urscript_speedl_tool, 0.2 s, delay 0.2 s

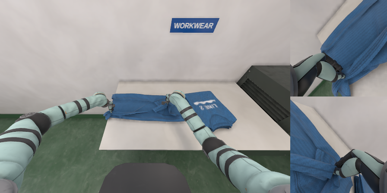R 175 590 489, 0 100 5, -1 -5 100, 0, tips 13 32 105, 18 42 106, 4 40 105. L -265 639 442, 1 96 -26, 0 -26 -96, 0, tips 12 -31 105, 18 -44 106, 4 -44 105. Base. Head 0 45. Camera 688, 0 73 69, 100 0 0

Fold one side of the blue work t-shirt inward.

speedl(in_tool([-0.003, 0.063, 0.058, 0.00, 0.00, 0.00]), a=5) # right
rq_move(255) # right
set_thumb([0.000, 0.000, 0.000]) # right
set_index([0.000, 0.000, 0.000]) # right
set_middle([0.000, 0.000, 0.000]) # right
speedl(in_tool([-0.002, -0.033, 0.006, -0.08, 0.01, -0.02]), a=5) # left
rq_move(255) # left
set_thumb([0.000, 0.000, 0.000]) # left
set_index([0.000, 0.000, 0.000]) # left
set_middle([0.000, 0.000, 0.000]) # left
set_base([0.000, 0.000, 0.00])
set_head([0.00, 0.00])
